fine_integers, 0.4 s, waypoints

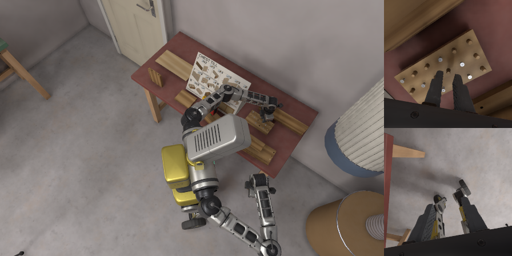R 300 -148 211, 0 0 -100, -33 -94 0, 45. L 549 309 76, 0 0 -100, -6 -100 0, 18. Base. Camera -37 -377 1580, 6 43 -90, 98 -18 -2
30033,-14835,21087,30942,-5333,-10,4502,54853,30908,7572,-31370,957,70,1800,0,0,0

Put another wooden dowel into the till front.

30043,-14832,21077,30943,-5331,-11,4502,54776,30927,4632,-31367,1089,-37,1800,6,4,2
